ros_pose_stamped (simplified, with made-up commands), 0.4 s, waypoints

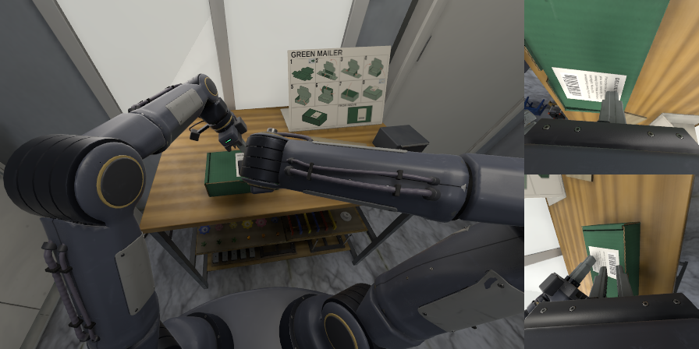R 399 -45 122, 66 0 -75, -75 0 -66, 14. L 515 -30 81, 0 -47 -88, 100 0 0, 0. Base. Camera 49 -11 486, 67 -9 -74, -14 -99 0
right_pose: {position: {x: 0.3994, y: -0.0454, z: 0.1220}, orientation: {x: -0.660, y: 0.662, z: -0.251, w: 0.251}}
right_gripper: {position: 0.0140}
left_pose: {position: {x: 0.5147, y: -0.0298, z: 0.0806}, orientation: {x: 0.687, y: 0.685, z: -0.173, w: 0.172}}
left_gripper: {position: 0.0000}
base: {forward: 0.0000, left: 0.0000, turn_left: 0.000}

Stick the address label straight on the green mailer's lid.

right_pose: {position: {x: 0.4152, y: -0.1260, z: 0.1638}, orientation: {x: -0.687, y: 0.692, z: -0.157, w: 0.158}}
right_gripper: {position: 0.0741}
left_pose: {position: {x: 0.4832, y: -0.0301, z: 0.0884}, orientation: {x: 0.686, y: 0.686, z: -0.172, w: 0.171}}
left_gripper: {position: 0.0001}
base: {forward: 0.0002, left: 0.0001, turn_left: 0.000}
